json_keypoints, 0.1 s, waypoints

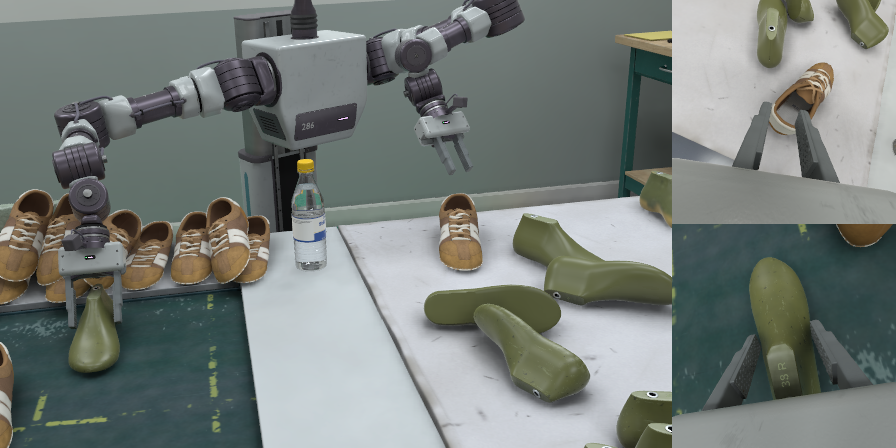R 414 -712 13, 55 -27 -79, -45 -90 0, 66. L 498 91 141, 70 -15 -69, -21 -98 -1, 32. Camera 1683 -1073 644, -77 54 -35, 58 81 -4
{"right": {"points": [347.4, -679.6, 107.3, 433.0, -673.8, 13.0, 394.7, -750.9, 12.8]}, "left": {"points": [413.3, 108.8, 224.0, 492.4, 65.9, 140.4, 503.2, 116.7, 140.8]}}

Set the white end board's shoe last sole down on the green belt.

{"right": {"points": [347.6, -678.5, 110.3, 431.5, -677.3, 16.4, 397.4, -745.8, 16.2]}, "left": {"points": [412.0, 110.7, 225.4, 490.7, 67.1, 141.8, 501.9, 117.8, 142.1]}}
